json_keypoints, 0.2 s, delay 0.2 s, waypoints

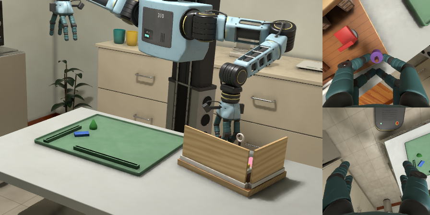R 432 -196 294, 0 0 -100, 0 100 0, 112, tips 19 -66 131, 19 66 131, -19 66 131, -19 -66 131. L 211 514 49, 0 0 -100, -42 -91 0, 19, tips 18 18 130, 19 -17 131, -19 -7 127, -19 6 127. Base. Camera 1240 1401 577, -61 -73 -31, -78 63 6
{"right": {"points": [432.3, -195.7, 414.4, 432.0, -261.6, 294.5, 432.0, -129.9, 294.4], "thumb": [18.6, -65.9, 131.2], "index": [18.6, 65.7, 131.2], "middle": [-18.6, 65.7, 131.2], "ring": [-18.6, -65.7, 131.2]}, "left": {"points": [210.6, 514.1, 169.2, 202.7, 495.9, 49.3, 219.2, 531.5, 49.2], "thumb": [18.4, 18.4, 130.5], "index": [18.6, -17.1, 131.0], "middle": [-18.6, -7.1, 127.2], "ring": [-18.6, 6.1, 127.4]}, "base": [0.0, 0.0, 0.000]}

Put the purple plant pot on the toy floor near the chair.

{"right": {"points": [432.2, -195.7, 414.4, 432.1, -261.6, 294.4, 432.1, -129.9, 294.4]}, "left": {"points": [210.9, 513.9, 165.5, 206.0, 502.2, 45.6, 216.5, 524.9, 45.5], "thumb": [18.4, 9.1, 127.6], "index": [18.6, -1.9, 125.6], "middle": [-18.6, -4.1, 125.8], "ring": [-18.6, 2.9, 126.2]}, "base": [-0.1, 0.4, 0.000]}
